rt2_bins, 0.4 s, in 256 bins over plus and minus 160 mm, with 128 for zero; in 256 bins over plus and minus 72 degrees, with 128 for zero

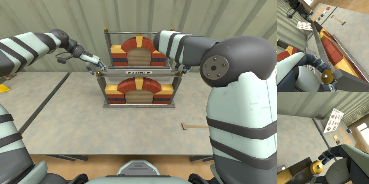R 561 -235 292, -1 0 -100, 28 -96 0, 39, tips 13 14 105, 20 66 105, 6 65 105, -9 34 54. L 562 230 290, 0 0 -100, -20 98 0, 38, tips 13 -15 104, 20 -65 105, 6 -65 105, -8 -34 54. Base. Head 0 48. Camera 133 1 604, 67 0 -74, 0 -100 0

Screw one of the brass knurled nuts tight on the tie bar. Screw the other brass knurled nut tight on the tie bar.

0 129 128 126 128 128 188 134 128 128 128 128 128 128 128 128 128 128 128 128 128 128 127 129 128 186 133 128 128 128 128 128 128 128 128 128 128 128 128 128 128 128 128 128
